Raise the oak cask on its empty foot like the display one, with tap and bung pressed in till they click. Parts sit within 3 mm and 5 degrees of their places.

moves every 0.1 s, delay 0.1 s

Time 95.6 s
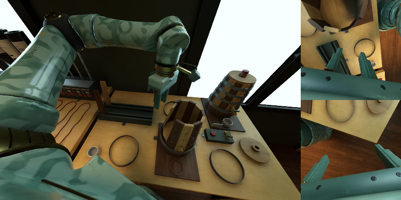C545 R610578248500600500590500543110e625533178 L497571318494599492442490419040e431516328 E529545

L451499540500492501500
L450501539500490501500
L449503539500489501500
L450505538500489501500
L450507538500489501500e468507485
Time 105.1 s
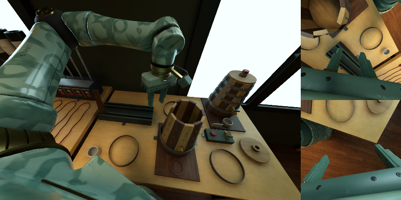C545 R610578248500600500590500543110e625533177 L495571317492599494417490446040e425515326 E529545

L449500532500483501500
L448503531500483501500
L447505531500483501500
L447507530499484501500
L446508530499483502500
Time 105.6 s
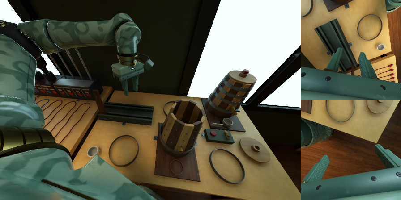C545 R610578248500600500590500543110e625533177 L468572333495599491437490423040e400522317 E529545

L446511528499483502500
L446512528500483502500
L446514527500483502500
L447516526499484502500
L447518525499484502500
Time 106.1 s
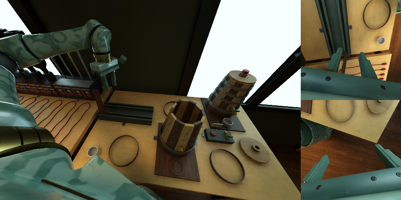C545 R610578248500600500590500543110e625533178 L441578347497599487463487408040e386530307 E529545

L450518524499484502500
L456517521499486502500
L463515517500489502500
L475513511500493502500
L485509506
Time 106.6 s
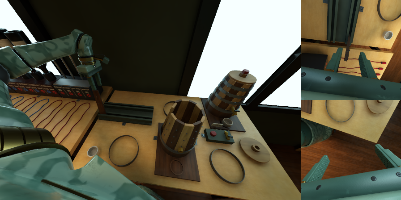C545 R610578248500600500590500543110e625533177 L418587357499599484486484402040e383534303 E529545

L493505503500499501500
hold
L500500500
hold
hold
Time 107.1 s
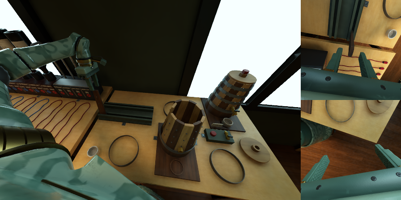C545 R610578248500600500590500543110e625533178 L416589358498599484487484402040e383535304 E529545

L500501499500500500493
L500507498
L499515496500500500487
L499521494
L499523495499500500497
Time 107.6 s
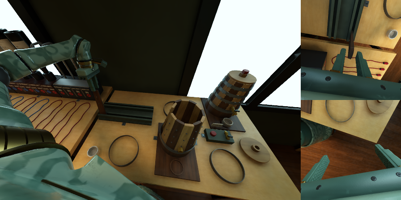C545 R610578248500600500590500543110e625533178 L416593357498599484487484402025e382536303 E529545

L500519496
L500513498
L500506498
L499501499501500500478
hold
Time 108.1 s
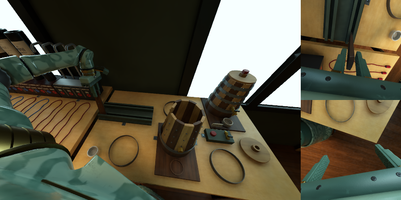C545 R610578248500600500590500543110e625533178 L416601356498599483487483402010e382537302 E529545

hold
hold
L501498500
L501489500
L503479500500500500500
L513471494500501500500
